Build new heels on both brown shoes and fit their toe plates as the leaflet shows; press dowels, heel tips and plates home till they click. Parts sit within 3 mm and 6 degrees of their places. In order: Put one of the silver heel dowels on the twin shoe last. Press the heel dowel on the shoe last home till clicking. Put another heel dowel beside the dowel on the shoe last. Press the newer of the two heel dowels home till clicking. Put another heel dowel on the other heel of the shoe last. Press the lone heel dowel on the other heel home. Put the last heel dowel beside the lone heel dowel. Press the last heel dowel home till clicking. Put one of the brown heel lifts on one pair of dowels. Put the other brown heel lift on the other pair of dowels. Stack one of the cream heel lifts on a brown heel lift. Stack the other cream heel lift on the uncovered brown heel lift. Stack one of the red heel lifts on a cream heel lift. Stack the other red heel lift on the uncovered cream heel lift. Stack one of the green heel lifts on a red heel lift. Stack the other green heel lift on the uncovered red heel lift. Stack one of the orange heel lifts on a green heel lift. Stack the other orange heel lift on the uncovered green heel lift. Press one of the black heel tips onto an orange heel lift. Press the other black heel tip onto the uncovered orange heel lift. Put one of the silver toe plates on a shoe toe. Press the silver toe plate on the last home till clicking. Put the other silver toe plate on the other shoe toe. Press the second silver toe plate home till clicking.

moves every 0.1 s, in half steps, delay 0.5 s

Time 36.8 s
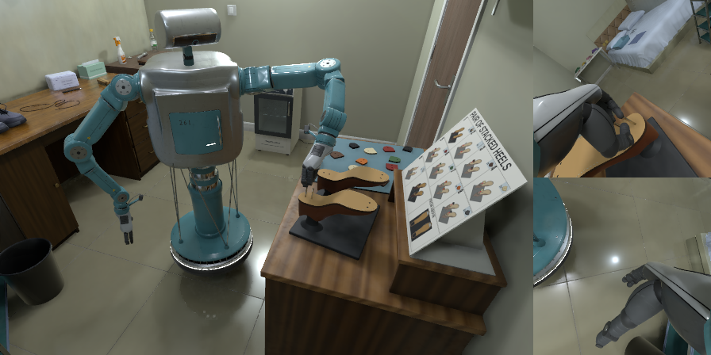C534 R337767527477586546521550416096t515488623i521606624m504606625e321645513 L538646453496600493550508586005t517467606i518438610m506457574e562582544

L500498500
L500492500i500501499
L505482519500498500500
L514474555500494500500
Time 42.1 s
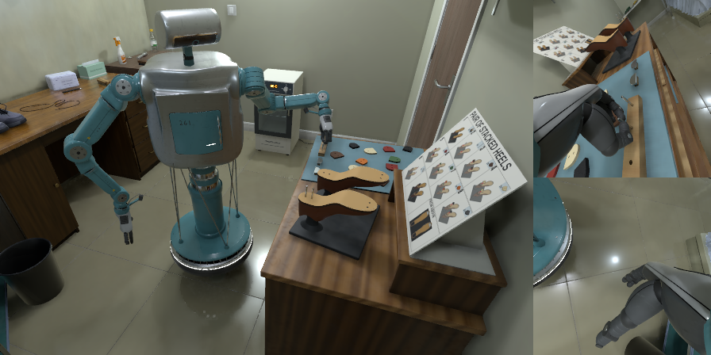C534 R337767527477586546521550416096t515488623i521606624m504606625e321645513 L576677587502599489481511598000t518465606i519446608m506457574e504639620

Lm500500497
Lm500500497
L500486500i500503499m500500497
L500458500
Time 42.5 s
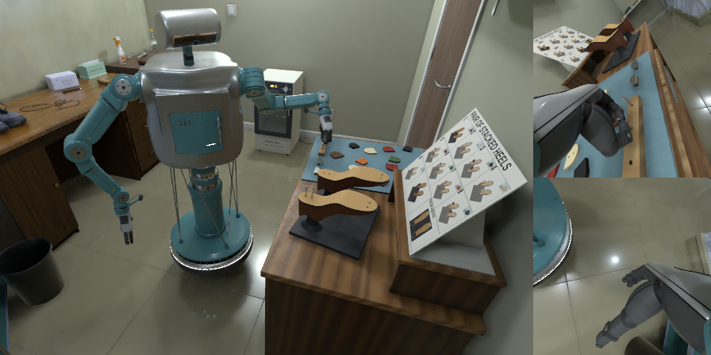C534 R337767527477586546521550416096t515488623i521606624m504606625e321645513 L576678587502599489481511598000t517464606i519447607m506456570e504639620

L500436500
L500430500
L500438480500502500500t500497498m500499500
L494450446500506500500
L488456412500512500500
L484454389500518500500
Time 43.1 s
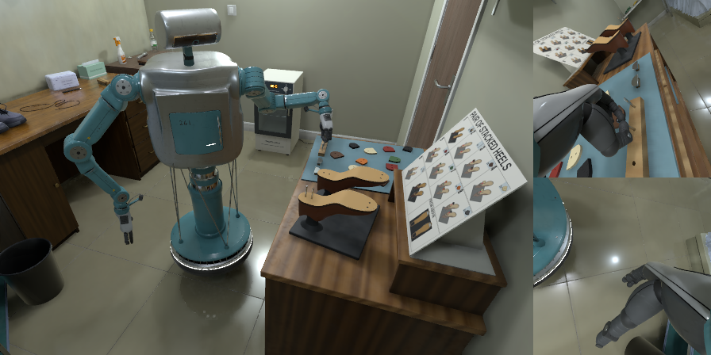C534 R337766527477586546521550416096t515488623i521606624m504606625e321645513 L576674587502599489481511598000t517464606i519447607m506456566e505637621

L483452381500522500500
L484450379498524500500
L484450379498526500500
L482450379498528502500
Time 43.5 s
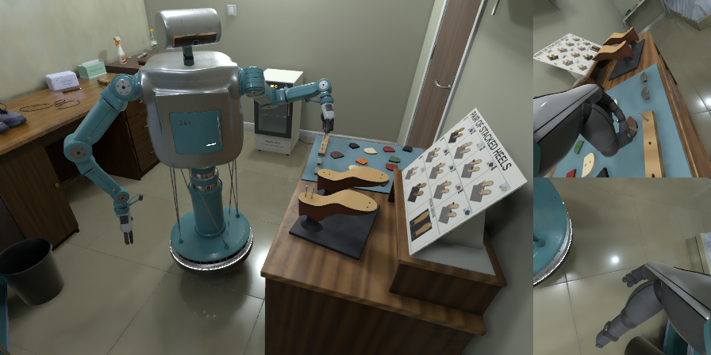C534 R337766527477586546521550416096t515488623i521606624m504606625e321645513 L576661582502599490483510598000t517463606i519447607m506456566e507633623

L482450379500530502500
L484450379498530500500
L484450379498530500500
L484450379498528500500
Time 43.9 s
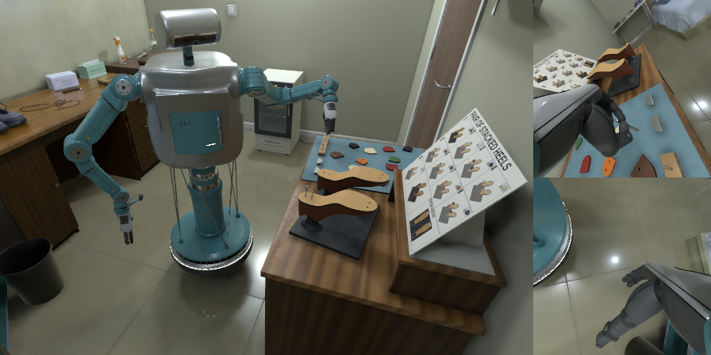C534 R337767527477586546521550416096t515488623i521606624m504606625e321645513 L572651558501600490497510599000t517463606i519447607m506456566e518632620

L484454379500528500500
L482460377498526500500e576430416
L482482377498524500500
L481516381498522500500
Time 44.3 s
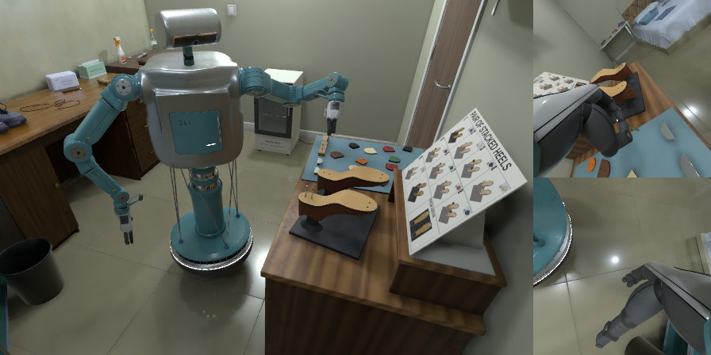C534 R337766527477586546521550416096t515488623i521606624m504606625e321645513 L568641533498600490518510598000t517463606i519447607m506456566e537626610

L487538402498516500500
L494544434498510500500
L498534467
L500520488
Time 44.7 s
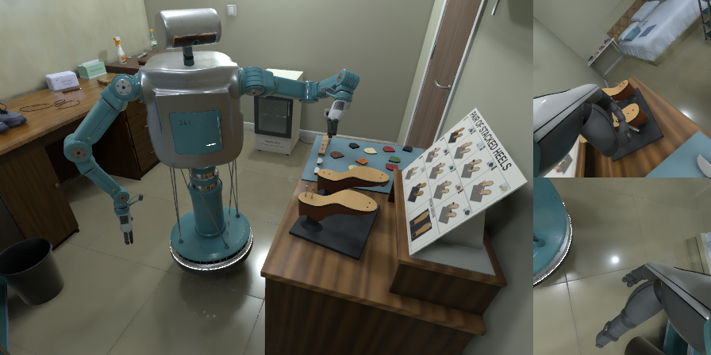C534 R337767527477586546521550416096t515488623i521606624m504606625e321645513 L564631508496600491537510592000t517463606i519447607m506456566e555614593

hold
L500500500
hold
hold
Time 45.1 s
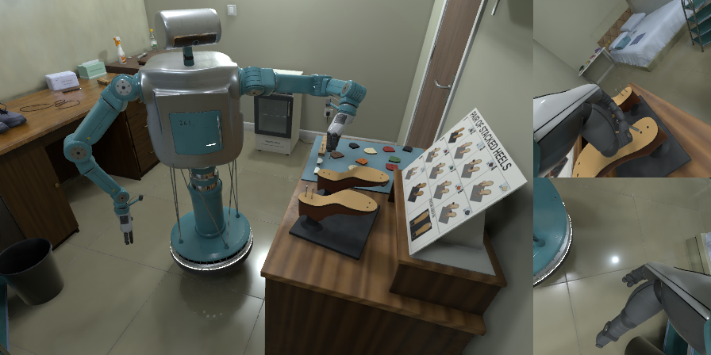C534 R337767527477586546521550416096t515488623i521606624m504606625e321645513 L561637487495600492549509587000t517463606i519447607m506456566e563603579

hold
hold
L501514496
L502528490
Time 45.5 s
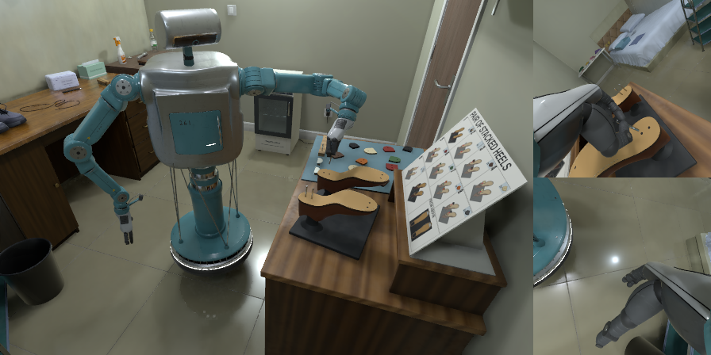C534 R337767527477586546521550416096t515488623i521606624m504606625e321645513 L561639486495599491549510587000t517463606i519447607m506456566e563602578

L503536486
L503534486
L502524490
L499514492
L499508494
L501506496
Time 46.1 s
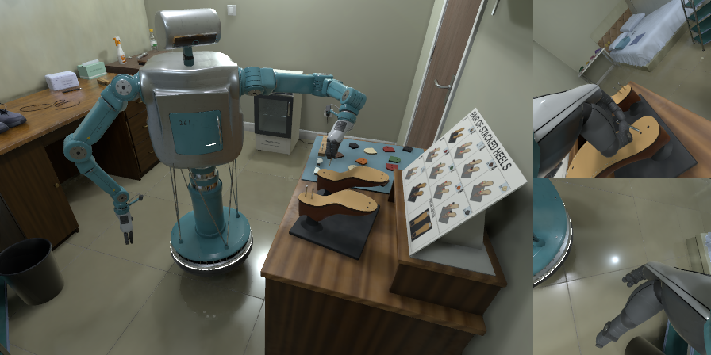C534 R337766527477586546521550416096t515488623i521606624m504606625e321645513 L561642485495599491549510587000t517463606i519447607m506456566e563602578

L500506498
L500504500
L498502502
hold
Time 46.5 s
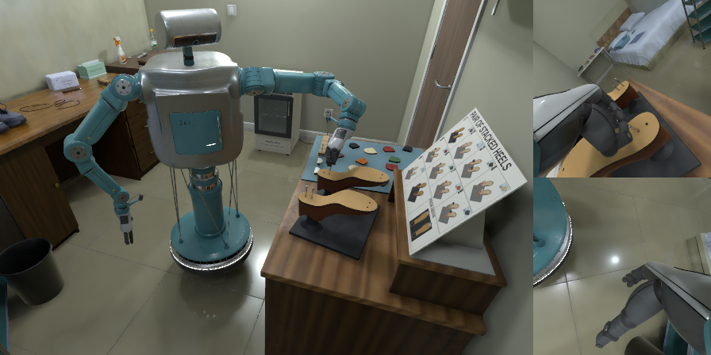C534 R337766527477586546521550416096t515488623i521606624m504606625e321645513 L561647483495599491549510587000t517463606i519447607m506456566e564600576

hold
hold
hold
L500502502t501495498i501504498
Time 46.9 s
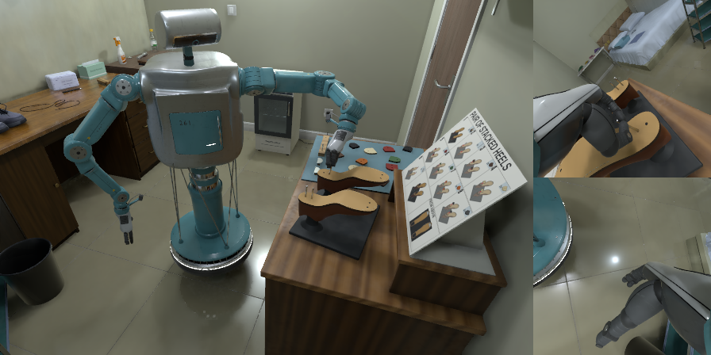C534 R337766527477586546521550416096t515488623i521606624m504606625e321645513 L561648482495599491549510587000t517463606i519447607m506456566e564600575

L500504502t501493497i501506497m500500499
L498508502m500500498
L498510502m500500497
L500510502
